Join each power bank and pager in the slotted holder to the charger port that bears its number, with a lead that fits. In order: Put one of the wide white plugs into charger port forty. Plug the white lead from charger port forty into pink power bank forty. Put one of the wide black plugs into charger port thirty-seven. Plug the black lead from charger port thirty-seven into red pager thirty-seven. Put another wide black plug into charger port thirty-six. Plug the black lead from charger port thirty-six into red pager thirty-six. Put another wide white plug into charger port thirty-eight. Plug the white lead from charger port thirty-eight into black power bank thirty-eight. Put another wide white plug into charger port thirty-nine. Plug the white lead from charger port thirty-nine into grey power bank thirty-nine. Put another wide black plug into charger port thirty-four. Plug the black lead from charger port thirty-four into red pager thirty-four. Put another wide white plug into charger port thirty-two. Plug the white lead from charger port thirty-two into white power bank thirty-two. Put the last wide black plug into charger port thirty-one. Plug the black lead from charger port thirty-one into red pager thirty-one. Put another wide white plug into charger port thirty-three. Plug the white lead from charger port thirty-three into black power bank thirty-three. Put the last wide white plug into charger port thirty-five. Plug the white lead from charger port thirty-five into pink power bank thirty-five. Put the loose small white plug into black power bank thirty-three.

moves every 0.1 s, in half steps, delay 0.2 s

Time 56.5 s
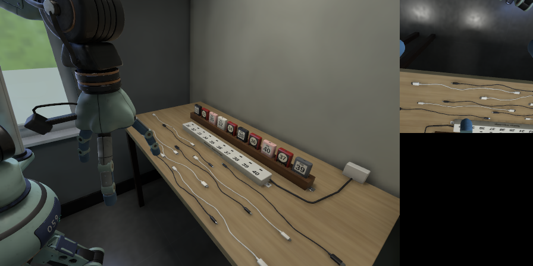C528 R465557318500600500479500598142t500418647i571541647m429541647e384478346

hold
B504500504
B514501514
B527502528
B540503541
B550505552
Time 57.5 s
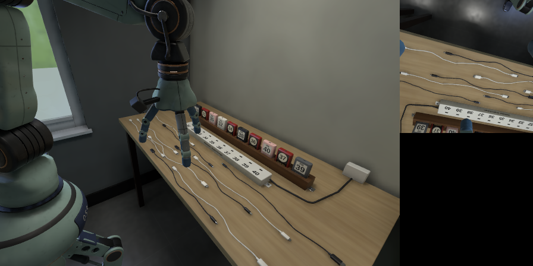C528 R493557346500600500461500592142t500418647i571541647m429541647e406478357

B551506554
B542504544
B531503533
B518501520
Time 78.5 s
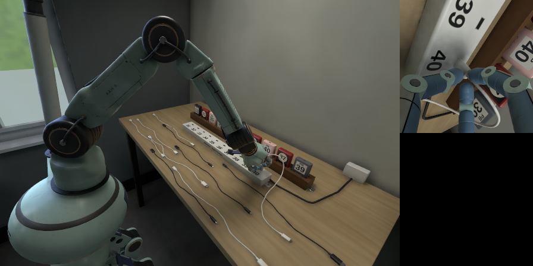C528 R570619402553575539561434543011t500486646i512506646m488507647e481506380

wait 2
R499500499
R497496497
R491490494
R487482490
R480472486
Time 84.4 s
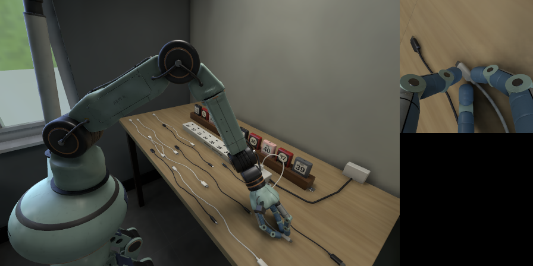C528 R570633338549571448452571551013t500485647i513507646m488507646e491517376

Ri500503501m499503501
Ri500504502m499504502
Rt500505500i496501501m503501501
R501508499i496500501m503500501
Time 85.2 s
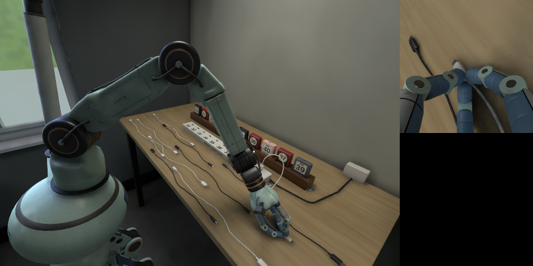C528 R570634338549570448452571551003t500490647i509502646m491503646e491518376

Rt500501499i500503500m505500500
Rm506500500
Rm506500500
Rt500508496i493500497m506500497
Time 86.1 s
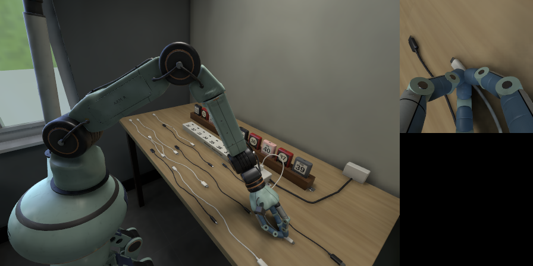C528 R570634338549570448452571551000t500491648i507501646m494500646e491518376

R501500499
R500492500
R500484500
R500476500
R500466500
R500456500
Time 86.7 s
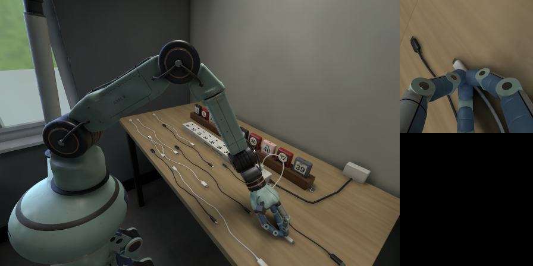C528 R570632337549570448452571551000t500492648i506503647m494502647e490516376

R500450500
R500452500
R500470500
hold
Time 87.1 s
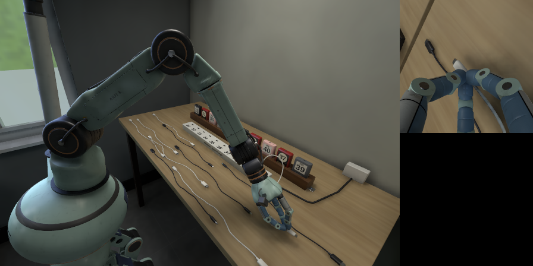C528 R570622337549570448452571551000t500492648i506503647m494502647e485510376

hold
hold
R492484517513510498500
R485468533525520497500
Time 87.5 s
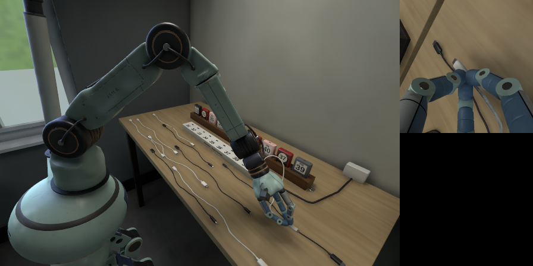C528 R570620337549571448452571551000t500492648i506503647m494502647e484509376

R480460537528522497500
R482462535530524498500
R483462537530524498500
R482462538530524498500
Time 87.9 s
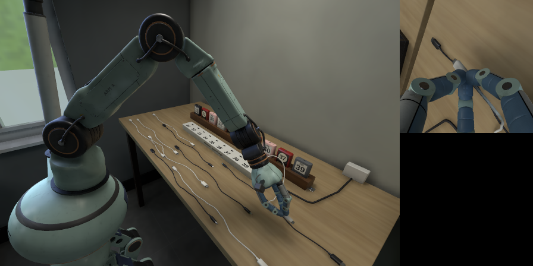C528 R567614343545577454460563566000t500492648i506503647m494502647e480504377

R482462538530524498500
R482462538531524497500
R483462540531524497500
R486464540530524498500
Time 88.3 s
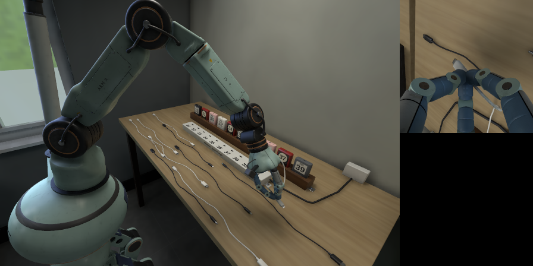C528 R563605353538586466477545586000t500492648i506503647m494502647e471496378

R489466543530524498500
R490468544530522498500
R493466547531522497500
R495468548531524497500
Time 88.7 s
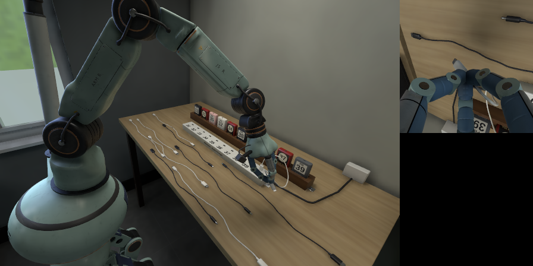C528 R560598362535591479494525597000t500492648i506503647m494502647e465492378

R498470551530524498500
R500472554530524498500
R505472555530522498500
R503472557531522497500
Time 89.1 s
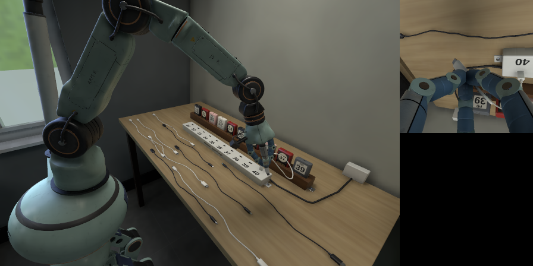C528 R559592372535593491510506599000t500492648i506503647m494502647e462490378

R505472558531524497500
R505472558531524497500
R506474559530524498500
R508476558530524498500
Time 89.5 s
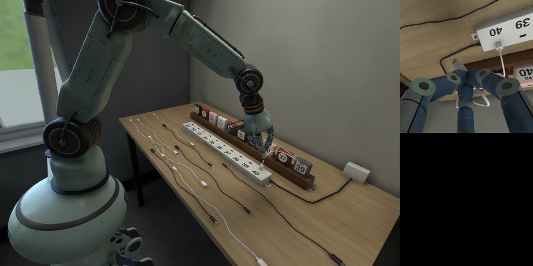C528 R560586384537593506527484595000t500492648i506503647m494502647e459488379

R509478559531522497500
R512482562530522496500
R520490568530524496500
R530500569530522498500
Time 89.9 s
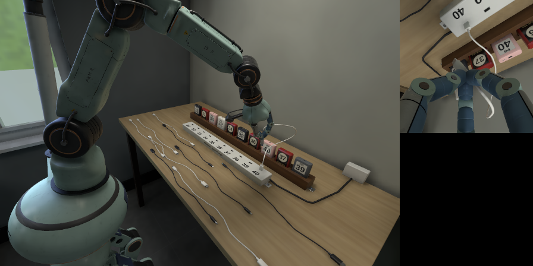C528 R562580398541589519542463583000t500492648i506503647m494502647e458487381

R543512576530522498500
R553522580528522497500
R559536580525520497500
R560546576523518497500
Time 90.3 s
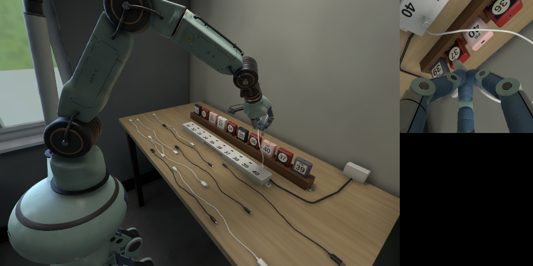C528 R570580415547582531556444562000t500492648i506503647m494503647e464492385

R556564563516512496500
R547574546510506496500
R527552527504502499500
hold
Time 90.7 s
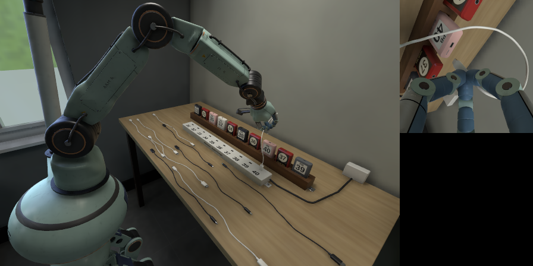C528 R581589429552577536561436547000t500492648i506503647m494503647e473500390

hold
R500500497
hold
hold
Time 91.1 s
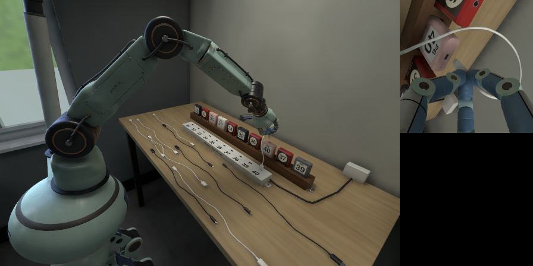C528 R584596433553576537561435545000t500492648i506503647m494503647e478505392

hold
R510508499501500499500
R518518498
R516520498
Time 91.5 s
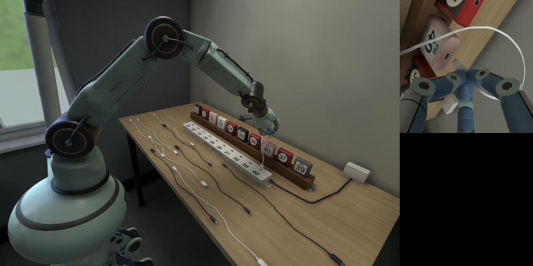C528 R585596432553576537561435546000t500492648i506503647m494503647e478506392

R506516500
R500510500
R499508499
R500506500
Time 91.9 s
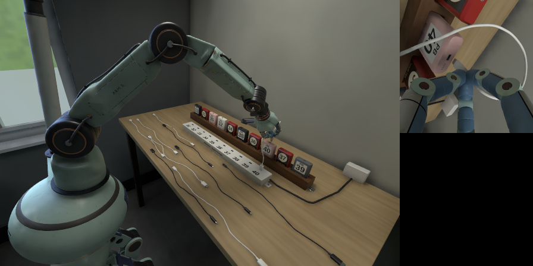C528 R587600432554576538561434545000t500492648i506503647m494503647e481508392

R500506500
hold
hold
hold
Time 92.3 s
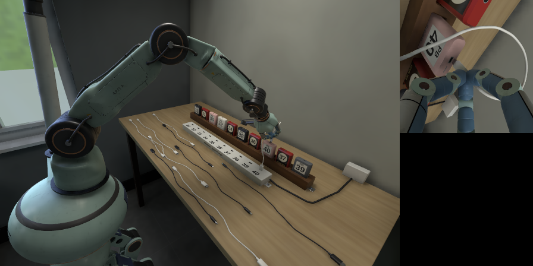C528 R587600432554575538560434545000t500493647i506503647m494503647e481508392

R500498500
R500494500
R497494497
R496496496
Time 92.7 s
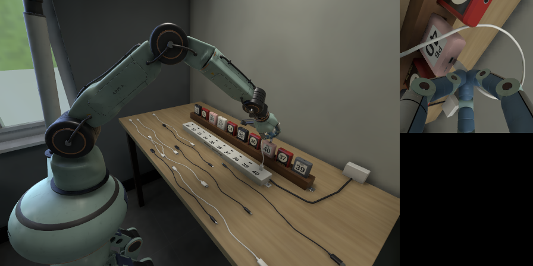C528 R587600432554575538560434545000t500493647i506503647m494503647e481508392

hold
R499498499
hold
hold
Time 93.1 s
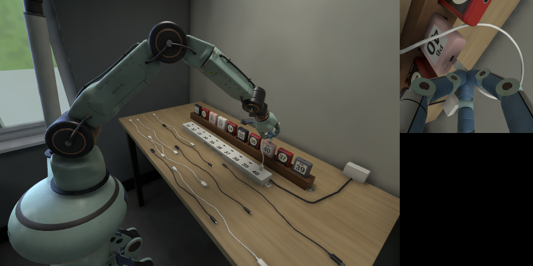C528 R586599431554575538560434545000t500493647i506503647m494503647e480507392

hold
R499502499
R497504500
R499504501
R500506500
R500506500
